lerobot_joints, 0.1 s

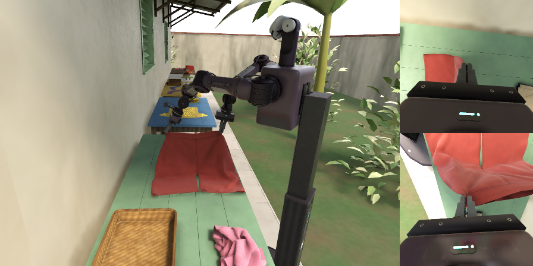R joints 107 33 -121 116 -56 -4 40, 431 -90 1097, 13 12 -98, 75 64 18, 4. L joints 93 -1 -123 46 -67 -6 1, 693 130 1095, 38 32 -87, 65 -76 0, 2. Torso joints 937. Base. Camera -315 1189 1625, 54 -76 -35, -81 -59 3
{"right_j1.pos": 106.6, "right_j2.pos": 32.6, "right_j3.pos": -121.4, "right_j4.pos": 116.4, "right_j5.pos": -56.1, "right_j6.pos": -3.7, "right_j7.pos": 40.1, "right_grip.pos": 4, "left_j1.pos": 92.9, "left_j2.pos": -0.7, "left_j3.pos": -123.1, "left_j4.pos": 46.1, "left_j5.pos": -67.5, "left_j6.pos": -5.6, "left_j7.pos": 1.0, "left_grip.pos": 2, "t1.pos": 936.6, "forward.pos": 0.0, "left.pos": 0.0, "turn_left.pos": 0.0}

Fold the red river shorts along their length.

{"right_j1.pos": 107.3, "right_j2.pos": 32.8, "right_j3.pos": -121.0, "right_j4.pos": 116.8, "right_j5.pos": -56.8, "right_j6.pos": -2.9, "right_j7.pos": 40.5, "right_grip.pos": 0, "left_j1.pos": 93.5, "left_j2.pos": -0.5, "left_j3.pos": -122.9, "left_j4.pos": 46.5, "left_j5.pos": -67.9, "left_j6.pos": -5.5, "left_j7.pos": 1.0, "left_grip.pos": 3, "t1.pos": 920.1, "forward.pos": -0.1, "left.pos": 0.1, "turn_left.pos": 0.0}
